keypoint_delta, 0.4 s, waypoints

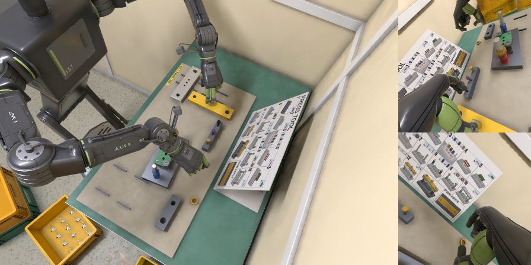R 26 810 301, -1 100 0, 94 1 -35, 25, tips 16 19 106, 17 74 108, 6 44 74, -10 40 66, -21 39 60. L 82 817 616, 0 100 0, -30 0 95, 70, tips 15 -4 124, 24 -89 126, 7 -89 125, -10 -40 66, -21 -40 59. Base. Camera 972, 6 88 46, 100 -7 0

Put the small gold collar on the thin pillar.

R515548430507500503494499496t500500500i500499499m500500500r500500500l500500500 L500500500498500504501500495t500500500i500500500m500500500r500500499l500500500
